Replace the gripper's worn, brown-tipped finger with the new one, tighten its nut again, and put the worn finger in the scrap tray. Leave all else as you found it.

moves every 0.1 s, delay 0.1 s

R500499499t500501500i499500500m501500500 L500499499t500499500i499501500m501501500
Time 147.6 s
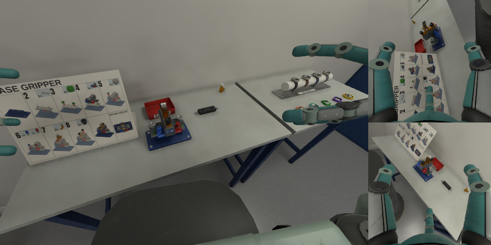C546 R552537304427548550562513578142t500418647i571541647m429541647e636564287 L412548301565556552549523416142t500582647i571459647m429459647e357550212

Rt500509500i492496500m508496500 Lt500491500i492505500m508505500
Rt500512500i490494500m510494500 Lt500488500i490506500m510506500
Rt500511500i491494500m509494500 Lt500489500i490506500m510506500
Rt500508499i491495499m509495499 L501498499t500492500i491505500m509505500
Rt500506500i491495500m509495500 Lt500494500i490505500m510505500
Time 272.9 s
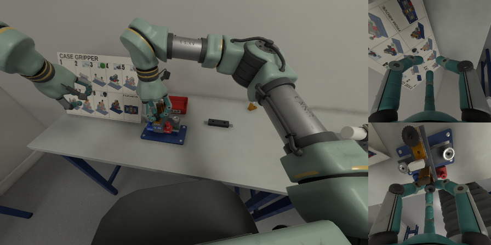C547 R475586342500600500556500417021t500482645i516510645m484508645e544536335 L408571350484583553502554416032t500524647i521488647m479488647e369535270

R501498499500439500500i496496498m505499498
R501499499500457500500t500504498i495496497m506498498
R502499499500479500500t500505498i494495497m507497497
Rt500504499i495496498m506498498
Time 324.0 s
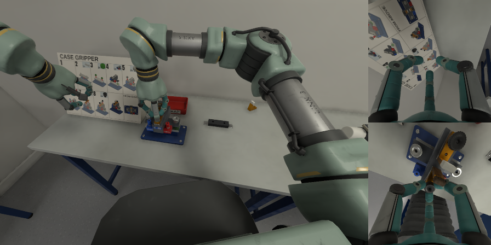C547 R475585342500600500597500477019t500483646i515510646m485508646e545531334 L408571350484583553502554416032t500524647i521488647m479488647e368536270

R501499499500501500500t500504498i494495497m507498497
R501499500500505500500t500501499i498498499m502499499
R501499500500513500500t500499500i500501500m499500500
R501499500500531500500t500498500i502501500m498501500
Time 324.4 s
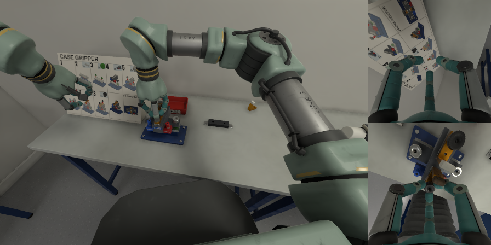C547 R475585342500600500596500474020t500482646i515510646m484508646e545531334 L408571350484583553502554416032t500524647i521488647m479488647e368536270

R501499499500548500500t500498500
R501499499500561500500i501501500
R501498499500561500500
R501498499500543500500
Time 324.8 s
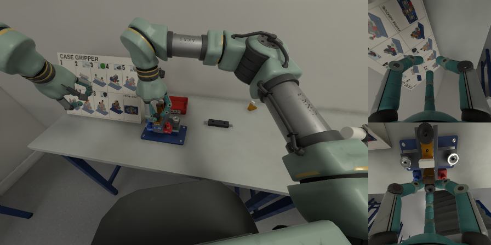C547 R475585342500600500565500424024t500480646i517511646m482509646e545533334 L408571350484583553502554416032t500524647i521488647m479488647e369536270

R502499498500521500500
Ri501500500m499500500
Rt500499500m499501500
hold
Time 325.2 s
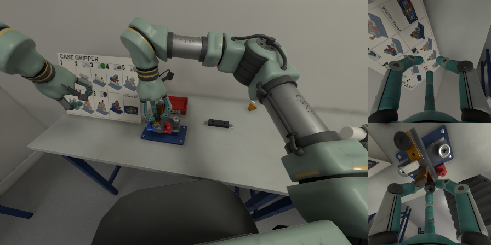C547 R475585342500600500542500409026t500479646i518511646m482510646e544535335 L408571350484583553502554416032t500524647i521488647m479488647e369536270

Rt500502501i497498500m503499501
Rt500501500i497498499m503499499
R501499499500498500500t500504499i493495497m507497497
R501499499500494500500t500499500i500499500m501500500e499503500
R501499499500488500500t500503499i496497498m504498498
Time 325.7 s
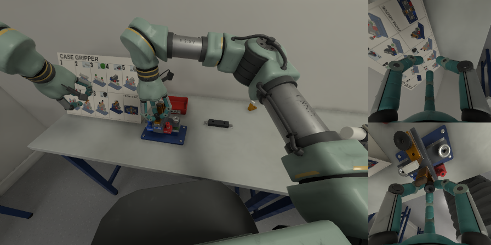C547 R475586342500600500543500410021t500481646i515509646m484509646e545535335 L408571350484583553502554416032t500524647i521488647m479488647e369536270

R501499499500471500500t500506498i493495497m508496497
R501498499500452500500i491494496m510495496
R501498499500439500500t500506498
R501498499500439501500
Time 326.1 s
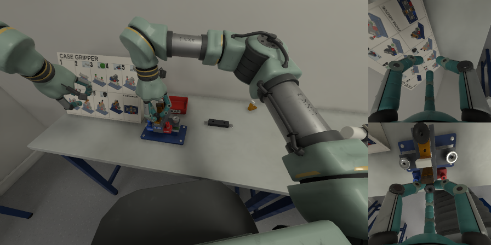C547 R475585342500600500576500435019t500482646i515509646m485508646e544533334 L408571350484583553502554416032t500524647i521488647m479488647e369535270

R501499500500457501500
R501499500500478501500
hold
hold
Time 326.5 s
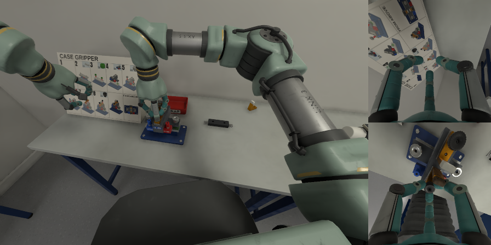C547 R475585342500600499597500477019t500482646i515509646m485508646e545530334 L408571350484583553502554416032t500524647i521488647m479488647e368535270

hold
R501498499501506500500t500503499i496497498m505498498
R501498499501514500500t500499500i500499500m501500500e498507502
R501498499500532500500t500498500i501501500m499501500
R501499499500549500500t500498500i502501500m498501500
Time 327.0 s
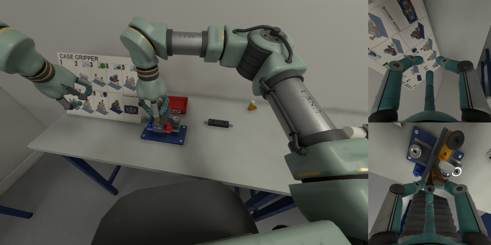C547 R475585342500600500596500471020t500482646i515509646m484509646e545531334 L408571350484583553502554416032t500524647i521488647m479488647e368535270

R501499499500561500500
R501499499500561500500
R501499499500543500500
Ri501501500m499500500
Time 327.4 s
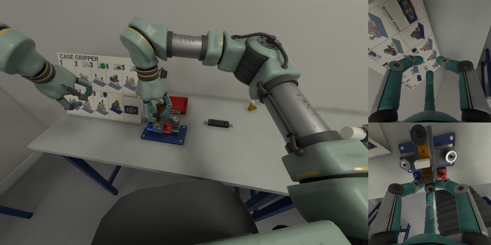C547 R475585342500600500558500418024t500480646i517510646m483510646e544534335 L408571350484583553502554416032t500524647i521488647m479488647e369536270

Rt500499500
hold
R502499498500500500500
Rm499501500
Rt500499500i501500500
hold
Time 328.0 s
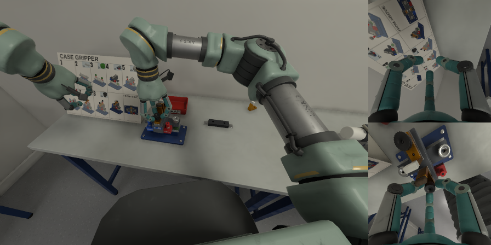C547 R475585342500600500542500409026t500479646i518511646m482510647e544535335 L408571350484583553502554416032t500524647i521488647m479488647e369535270

hold
R501499499500499500500t500504500i497498500m504498500
R501499500500498500500
R501499499500494500500t500504501
R501499499500488500500t500502499i496498498m504498498
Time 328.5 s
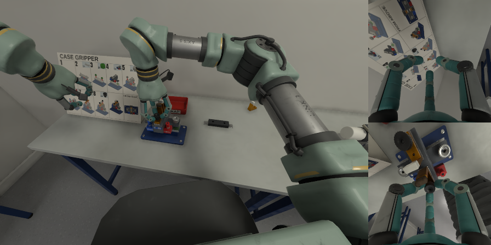C547 R475585342500600500543500410023t500481646i517510647m483510647e544535335 L408571350484583553502554416032t500524647i521488647m479488647e369535270

R501499499500471501500t500503498i494496497m507496496
R501499499500452501500
R502498499500439501500t500505498i494495497m507497497
R502498499501439500500i493494497e499492498
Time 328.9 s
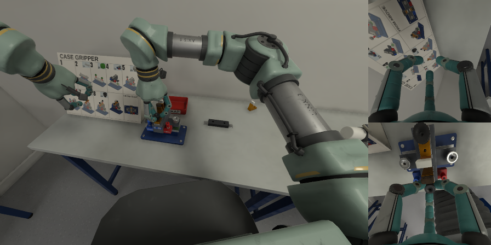C547 R475586342500600500576500434020t500482645i515510646m484508646e545534334 L408571350484583553502554416032t500524647i521488647m479488647e369535270

R501498500501457500500t500506498m508497497
Ri493493497m510497497
R501498499500494500500i494494497m509497497
Rt500504499i495494497m508498497
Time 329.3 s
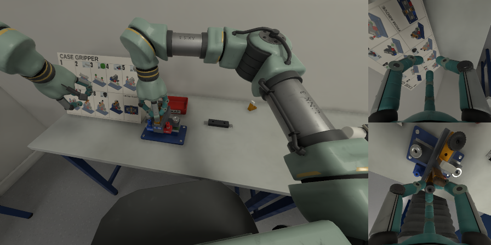C547 R475585342500600500597500477019t500483646i515510646m484508646e545531334 L408571350484583553502554416032t500524647i521488647m479488647e369535270

Rt500505498i494493496m509497496
R501499500500501500500t500503499i496496498m506499498
R501499500500505500500t500501499i499499499m502499499
R502498500500513500500t500499500i501501500m499500500
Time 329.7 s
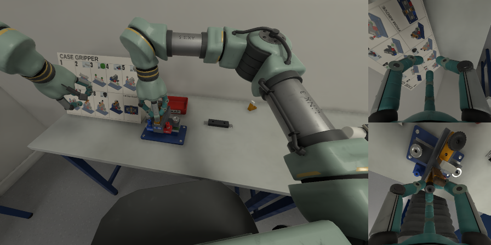C547 R475585342500600500597500477020t500483646i515510646m484508647e545531334 L408571350484583553502554416032t500524647i521488647m479488647e369535270

R502498499500531501500t500498500i502501500m498501500
R502499499500549501500t500498500i502501500m498501500
R501499499500561500500
R501499499500561500500
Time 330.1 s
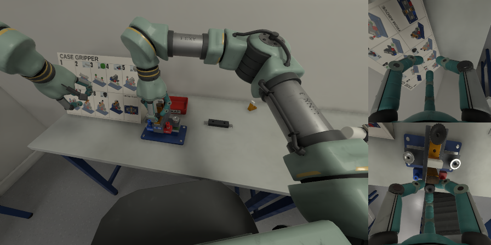C547 R475585343499600500579501439024t500480646i517511646m482510647e545532334 L408571350484583553502554416032t500524647i521488647m479488647e369535270

R501498498500543500500m499500500
R501499498
Rt500499500i501500500m499501500
hold
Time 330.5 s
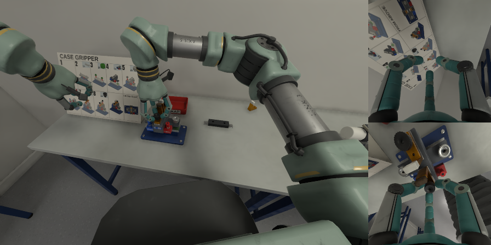C547 R475585342500600500542500409026t500480646i518511646m481510647e545535335 L408571350484583553502554416032t500524647i521488647m479488647e369535270

R501499499500500500500
Rt500503500i497498500m504498499
R502499499500499500500t500502499i497498498m505498498
R502499499500498500500t500502501i498498500m503499500
R502499499500495500500t500501500i498498499m503499499e498505501
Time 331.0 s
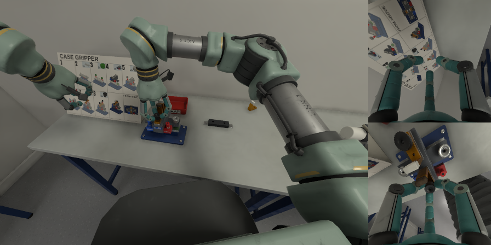C547 R475585342500600500542500409022t500481646i516510646m483509646e544535335 L408571350484583553502554416032t500524647i521488647m479488647e369535270

R501499499500488500500t500504499i494496498m506497498e499502500
R501499499500470500500t500503498i495497498m505498497
R501499499500452500500t500502499i496498498m504498498
R501498499500439500500t500502499i496497498m505498498
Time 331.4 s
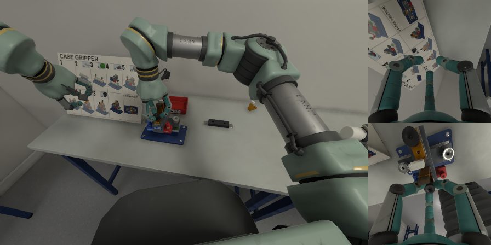C547 R475585342500600500562500422020t500482646i515509646m484509646e544535335 L408571350484583553502554416032t500524647i521488647m479488647e369535270

R501499499500439500500t500503499i495496498m506498498
R501498499500457501500t500504498i494496497m507497497
R501499499500479501500t500505498i493496497m507497497
Ri492496496m508496496
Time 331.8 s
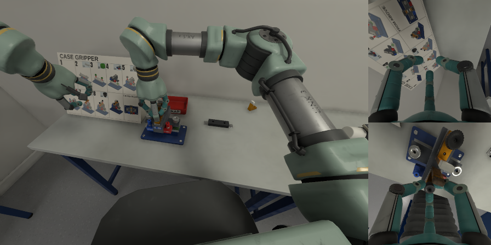C547 R475585342500600500597500475020t500482646i516508646m485509646e545530334 L408571350484583553502554416032t500524647i521488647m479488647e369535270

Rt500503499i495498498m505497498
hold
Rt500502499i496498498m503498498
R502498499500505500500t500501499i499499499m501499499
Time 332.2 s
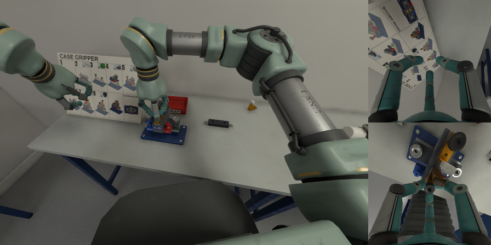C547 R475585342500600500597500477020t500482646i516509646m484509646e545530334 L408571350484583553502554416032t500524647i521488647m479488647e369535270

R502498499500513500500t500499500i501500500m500501500
R502498499500531500500t500498500i501501500m499501500e499508502
R501499499500549500500t500499500
R501499499500561500500
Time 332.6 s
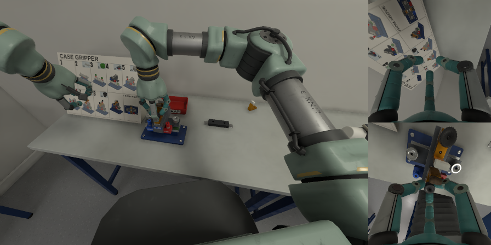C547 R475585342500600500589500455023t500480646i517509646m483509646e545531334 L408571350484583553502554416032t500524647i521488647m479488647e369535270

R501499499500561500500
R501499499501543500500
hold
hold
